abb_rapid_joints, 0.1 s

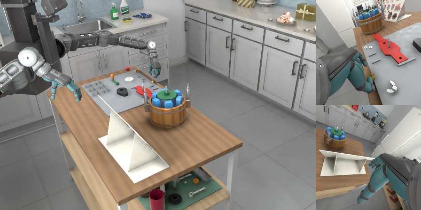R joints 94 95 -58 123 -83 85 -160, 401 -400 394, 0 0 -100, 98 17 0, 96, tips 15 -12 123, 21 106 124, 4 106 125, -13 107 122. L joints 65 66 -79 53 131 -71 -68, 533 526 49, -18 -18 -97, -70 72 0, 23, tips 17 -20 106, 17 -74 107, 6 -43 75, -10 -40 66. Torso joints 376. Base. Camera 1088 -1454 1035, -22 83 -51, 97 23 -6
T_ROB_R: MoveAbsJ [94.3,95.3,-58.2,123.1,-82.5,85.4,-159.8], vmax, fine, tool0;
T_ROB_R: g_MoveTo 96.0;
T_ROB_R: Set_thumb [15.0,-12.0,123.1];
T_ROB_R: Set_index [21.1,105.7,124.2];
T_ROB_R: Set_middle [4.0,106.3,125.3];
T_ROB_R: Set_ring [-12.5,106.7,121.6];
T_ROB_L: MoveAbsJ [65.0,66.4,-79.0,53.2,130.9,-71.0,-67.9], vmax, fine, tool0;
T_ROB_L: g_MoveTo 23.1;
T_ROB_L: Set_thumb [16.5,-20.4,106.3];
T_ROB_L: Set_index [16.7,-73.7,107.3];
T_ROB_L: Set_middle [6.1,-43.3,74.7];
T_ROB_L: Set_ring [-9.9,-40.2,66.4];
Set_torso [375.5];
Set_base [0.0,0.0,0.0];

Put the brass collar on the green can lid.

T_ROB_L: MoveAbsJ [63.1,64.7,-78.6,50.3,131.3,-70.7,-70.0], vmax, fine, tool0;
T_ROB_L: g_MoveTo 23.3;
T_ROB_L: Set_thumb [16.6,-20.4,106.4];
T_ROB_L: Set_index [16.7,-73.8,107.3];
T_ROB_L: Set_middle [6.1,-43.3,74.8];
T_ROB_L: Set_ring [-9.9,-40.2,66.6];
Set_base [0.2,-0.2,0.0];
